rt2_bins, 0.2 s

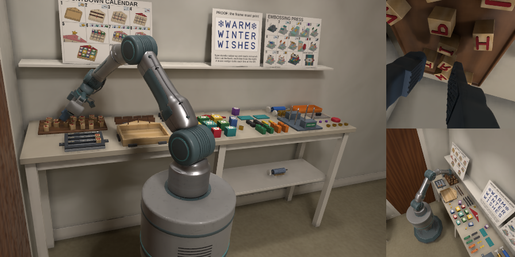R 550 528 57, 6 60 -79, -100 -2 -9, 32. Base. Camera -867 211 609, 90 -21 -38, -19 -98 9

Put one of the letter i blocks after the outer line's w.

0 128 128 126 128 128 128 164 128 128 128
